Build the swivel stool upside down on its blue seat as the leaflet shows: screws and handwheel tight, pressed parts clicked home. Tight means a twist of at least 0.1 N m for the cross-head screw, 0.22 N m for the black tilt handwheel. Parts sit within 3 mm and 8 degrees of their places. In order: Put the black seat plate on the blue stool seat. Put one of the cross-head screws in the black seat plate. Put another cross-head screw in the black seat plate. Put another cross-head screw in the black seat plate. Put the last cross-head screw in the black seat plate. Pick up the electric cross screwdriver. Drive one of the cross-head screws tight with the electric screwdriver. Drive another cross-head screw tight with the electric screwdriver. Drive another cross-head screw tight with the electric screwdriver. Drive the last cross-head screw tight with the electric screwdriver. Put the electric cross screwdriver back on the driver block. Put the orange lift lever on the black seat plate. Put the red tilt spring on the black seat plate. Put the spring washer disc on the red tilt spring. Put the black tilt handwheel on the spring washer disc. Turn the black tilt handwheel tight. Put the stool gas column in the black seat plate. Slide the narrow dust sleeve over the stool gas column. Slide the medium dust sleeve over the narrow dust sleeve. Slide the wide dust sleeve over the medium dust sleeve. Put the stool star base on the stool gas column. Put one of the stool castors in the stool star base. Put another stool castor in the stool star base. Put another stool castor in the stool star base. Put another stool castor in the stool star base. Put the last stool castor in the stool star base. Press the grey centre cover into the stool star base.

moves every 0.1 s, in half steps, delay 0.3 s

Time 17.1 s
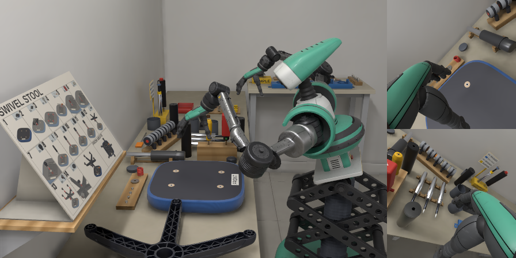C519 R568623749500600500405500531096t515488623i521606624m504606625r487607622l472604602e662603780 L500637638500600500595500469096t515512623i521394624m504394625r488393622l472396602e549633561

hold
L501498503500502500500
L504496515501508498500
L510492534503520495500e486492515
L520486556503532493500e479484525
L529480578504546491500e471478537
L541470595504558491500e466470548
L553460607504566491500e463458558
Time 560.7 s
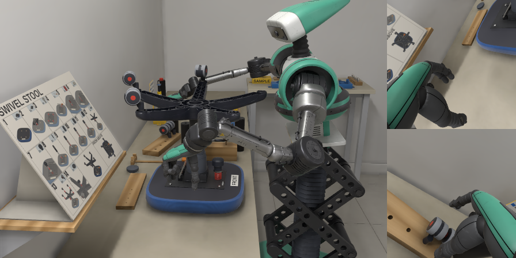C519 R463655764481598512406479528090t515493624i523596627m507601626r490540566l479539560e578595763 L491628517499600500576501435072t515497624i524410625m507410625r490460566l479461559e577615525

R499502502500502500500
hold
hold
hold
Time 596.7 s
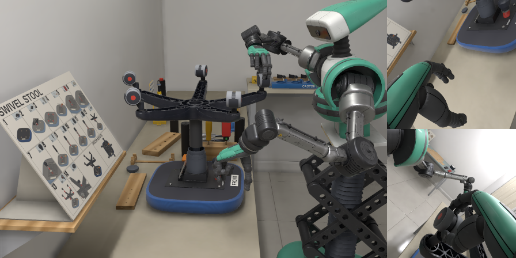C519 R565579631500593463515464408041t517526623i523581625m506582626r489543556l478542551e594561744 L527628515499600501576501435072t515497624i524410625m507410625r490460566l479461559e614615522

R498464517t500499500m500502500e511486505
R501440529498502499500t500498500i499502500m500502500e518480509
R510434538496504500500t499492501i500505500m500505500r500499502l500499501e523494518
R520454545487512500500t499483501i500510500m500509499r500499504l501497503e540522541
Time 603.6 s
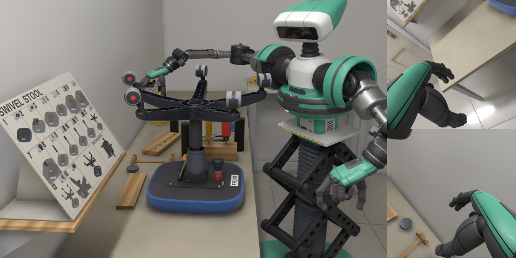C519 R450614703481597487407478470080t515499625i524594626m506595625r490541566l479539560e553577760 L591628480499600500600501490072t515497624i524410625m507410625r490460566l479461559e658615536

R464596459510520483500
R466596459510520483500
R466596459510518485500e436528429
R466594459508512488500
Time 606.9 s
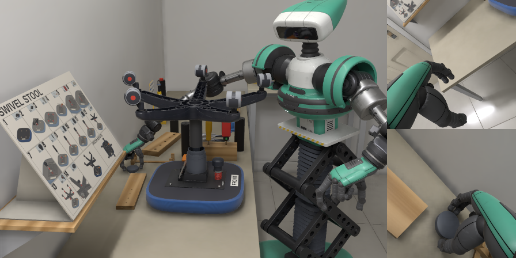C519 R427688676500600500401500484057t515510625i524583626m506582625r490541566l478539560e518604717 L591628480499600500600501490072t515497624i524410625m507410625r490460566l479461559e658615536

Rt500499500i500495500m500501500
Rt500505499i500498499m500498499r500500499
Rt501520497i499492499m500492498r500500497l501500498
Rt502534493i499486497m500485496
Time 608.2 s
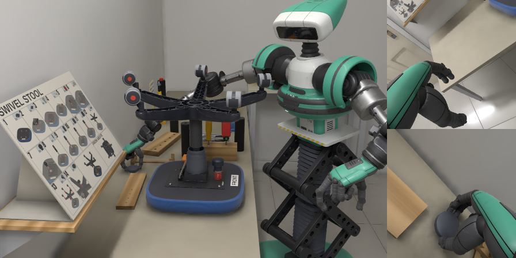C519 R427688676500600500401500484046t516514624i524576625m506575625r490540560l479539554e518604717 L591628480499600500600501490072t515497624i524410625m507410625r490460566l479461559e658615536

R505454504501498503500e501470529
R509436513505494504500
R517420524509488509500r499501499l500501499
R526410533513484511500
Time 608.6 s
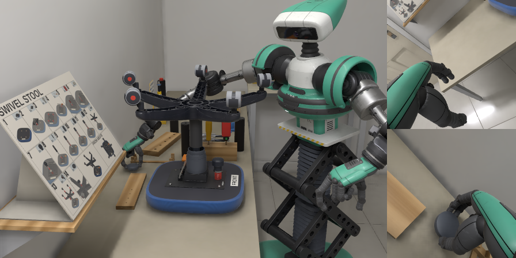C519 R427685676500600500401500483046t515514624i524576625m506575625r490541557l479540552e519603719 L591628480499600500600501490072t515497624i524410625m507410625r490460566l479461559e658615536

R531402533513480511500
R529398527510478507500
R524396518506476501500
R522394510504474497500
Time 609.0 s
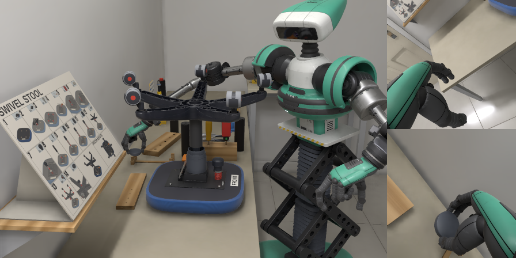C519 R431667682492599507404494474046t515514624i524576625m506575625r490542556l478541551e522594731 L591628480499600500600501490072t515497624i524410625m507410625r490460566l479461559e658615536

R522392506504474497500
R522392506502474496500
R522394506502474496500
R522394504502474496500
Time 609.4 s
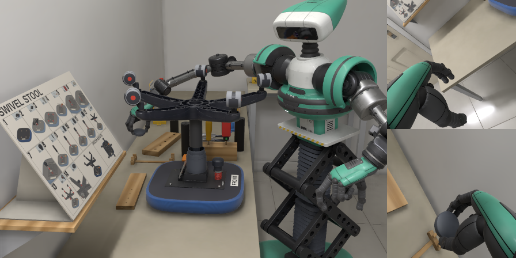C519 R437645685488599510410494457046t515514624i524576625m506575625r490542556l478541551e529586742 L591628480499600500600501490072t515497624i524410625m507410625r490460566l479461559e658615536

R524392500502474496500
R525392499502474496500
R527394495503476495500
R528394491503482490500e485478489
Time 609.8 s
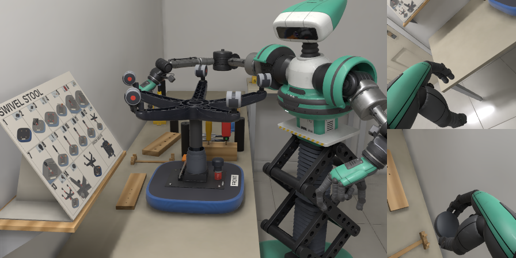C519 R442622687488599510419496441046t515514624i524576625m506575625r490542556l478541551e533582747 L591628480499600500600501490072t515497624i524410625m507410625r490460566l479461559e658615536

R528396487503492484500
R530396483505502476500
R532400480507508472500
R532400475508510470500
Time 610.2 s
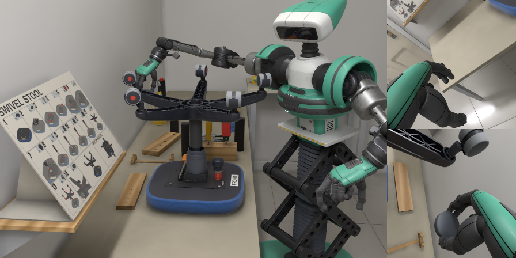C519 R448600686491599510429501429046t515514624i524576625m506575625r490542556l478541551e533578746 L591628480499600500600501490072t515497624i524410625m507410625r490460566l479461559e658615536

R534402472508512470500
R536402471508512470500e467444426
R537404469507510472500e476436426
R538406467507510472500e485426424
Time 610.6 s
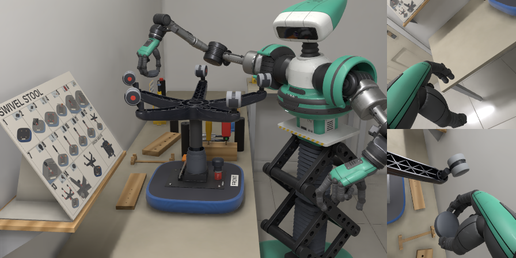C519 R455578682511598515428518434046t515514624i524576625m506575625r490542556l478541551e524571736 L591628480499600500600501490072t515497624i524410625m507410625r490460566l479461559e658615536

R536420466507510472500e504414436
R533434467508510475500e521404443
R533444469507508477500e530408446
R538454463506506478500e532422447
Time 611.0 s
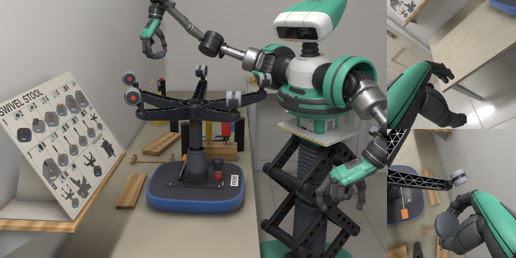C519 R464558675533593518428536440046t515514624i524576625m506575625r490542556l478541551e519558720 L591628480499600500600501490072t515497624i524410625m507410625r490460566l479461559e658615536

R541468455502504483500e531438459
R541488451495494497500e525468503
R540504448488482512500e519492543
R541524447484476519500
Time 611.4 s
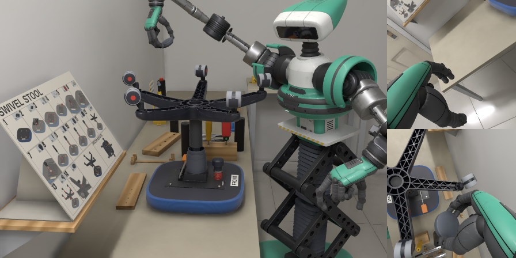C519 R473547668549585520433551446046t515514624i524576625m506575625r490542556l478541551e524539708 L591628480499600500600501490072t515497624i524410625m507410625r490460566l479461559e658615536

R542540445482474523500
R542554440482474523500
R542564436482474523500
R543572434481474522500e501532545
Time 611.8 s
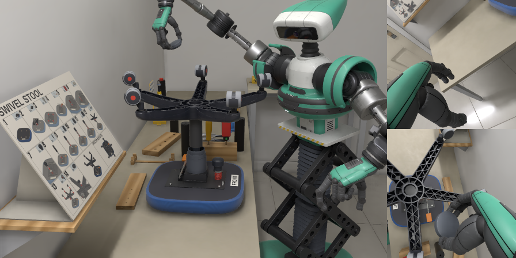C519 R481549656539590518437541434046t515514624i524576625m506575625r490542556l478541551e529535714 L591628480499600500600501490072t515497624i524410625m507410625r490460566l479461559e658615536

R543574434481474522500e499530535
R544572437483474521500e496530527
R544572437482474523500e494530522
R540570439483476521500e494526517
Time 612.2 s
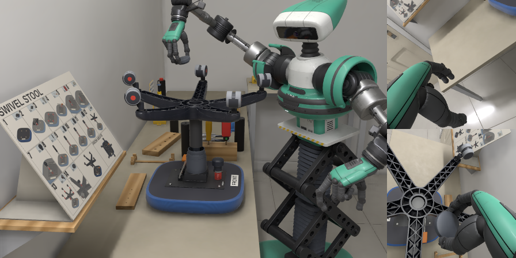C519 R490563642521597513446522418046t515514624i524576625m506575625r490542556l478541551e529542724 L591628480499600500600501490072t515497624i524410625m507410625r490460566l479461559e658615536

R535568446484478519500e492526512
R524564463488484512500e493524510
R513558482493492505500e494522508
R503546493e497514507
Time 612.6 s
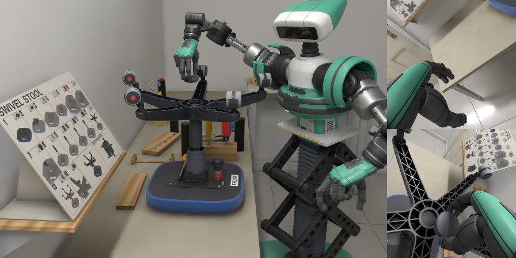C519 R498578629505600504460505408046t515514624i524576625m506575625r490542556l478541551e528547728 L591628480499600500600501490072t515497624i524410625m507410625r490460566l479461559e658615536

R501538498
R500520500499500502500
R500506500
hold
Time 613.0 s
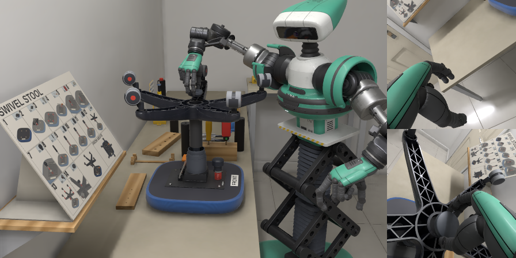C519 R501590625501600500465500406046t515514624i524576625m506575625r490542556l478541551e527551730 L591628480499600500600501490072t515497624i524410625m507410625r490460566l479461559e658615536

hold
R501500498
R502504496502500501500
R503506493
R504506491504500502500
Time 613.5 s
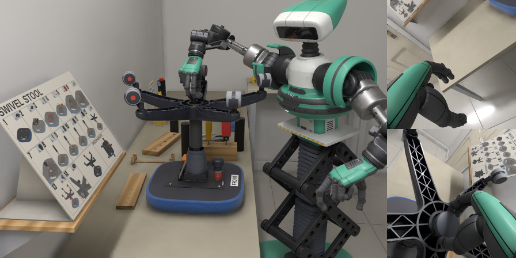C519 R501591625500600499465499406046t515514624i524576625m506575625r490542556l478541551e526551730 L591628480499600500600501490072t515497624i524410625m507410625r490460566l479461559e658615536

R502506492
R501508494502500501500
R502508496
R500508500
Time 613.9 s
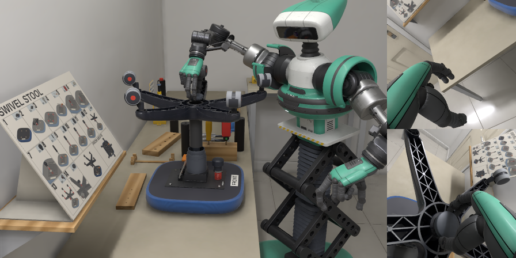C519 R501593623499600501465501406046t515514624i524576625m506575625r490542556l478541551e526551728 L591628480499600500600501490072t515497624i524410625m507410625r490460566l479461559e658615536

R500510500
R500510500
R502510501
R502510501
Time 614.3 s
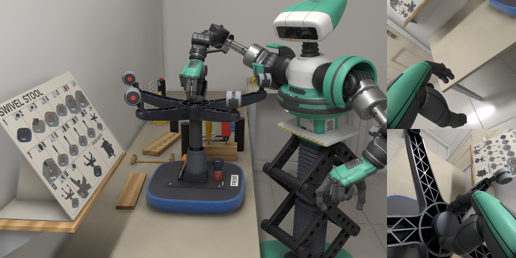C519 R501595623499600502465501406046t515514624i524576625m506575625r490542556l478541551e525550727 L591628480499600500600501490072t515497624i524410625m507410625r490460566l479461559e658615536

R502512501
R502514501
R500500500500500500500
R502498501
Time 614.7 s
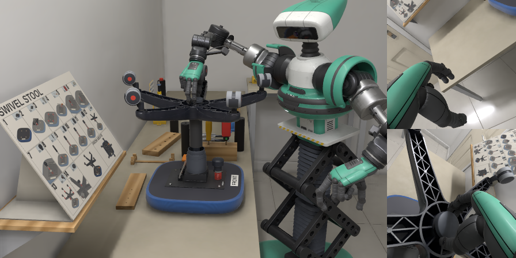C519 R501596623498600501465501406046t514514624i524576625m506576625r490542556l478541551e525551728 L591628480499600500600501490072t515497624i524410625m507410625r490460566l479461559e658615536

hold
hold
Rt505537490r500501499l500501500
hold
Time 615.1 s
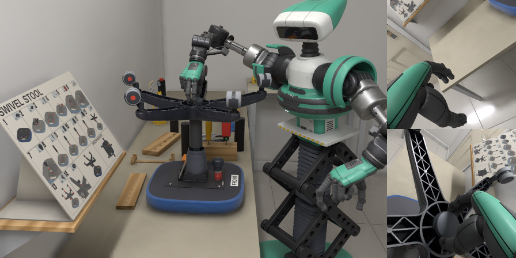C519 R501596623498600501465500406046t514514624i524576625m506576625r490542556l478541551e525552728 L591628480499600500600501490072t515497624i524410625m507410625r490460566l479461559e658615536

Rt504528494i498485497m500485496r500501500
R502500501502500501500t501510499i499495499m500495499r500500501l500499500
Rt499500500i500501500m500501500r500499500
Rt499499500i500501500m500501500r500499500
Rt500498500i500502500m500502500
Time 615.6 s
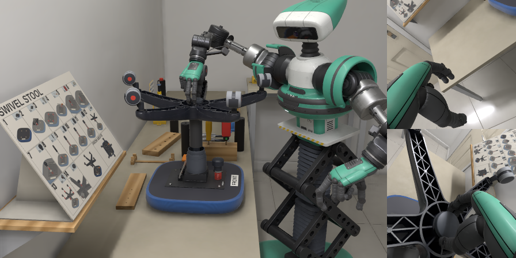C519 R501596623498600501465501406047t515514624i524576625m506576625r490543556l478542551e525551728 L591628480499600500600501490072t515497624i524410625m507410625r490460566l479461559e658615536

Rt500498500i500502500m500502500
Rt501495500i500506500m500505500r500500502l501500501
Rt501493500i500511500m500510500l501498503
Rt501495500i500512500m500508500r500499506l501499505
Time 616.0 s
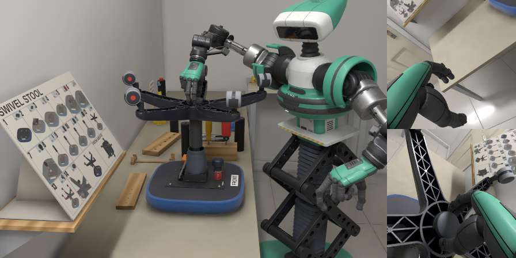C519 R501596623498600502465501406051t514512625i524578625m506578626r490542556l477541551e525551728 L591628480499600500600501490072t515497624i524410625m507410625r490460566l479461559e658615536

Rt500498500i500510500r500499504l501499503
Rt500501500i500503500m501502500l501500502
R500498500i500497500r500500502l500500502
Ri500495500r500500502l500500502
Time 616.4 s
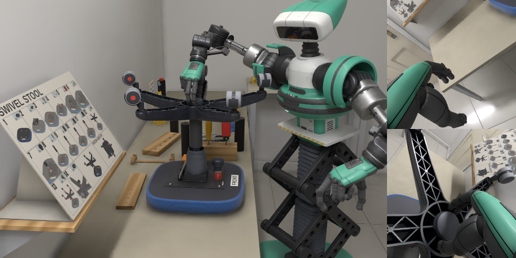C519 R501596623498600502465501406066t515506625i524588625m506586626r490541559l478539554e525551728 L591628480499600500600501490072t515497624i524410625m507410625r490460566l479461559e658615536

Rr500500502
R500494500m500499500r500500502l501500502
R500484500r500500502
R500474500r500500502
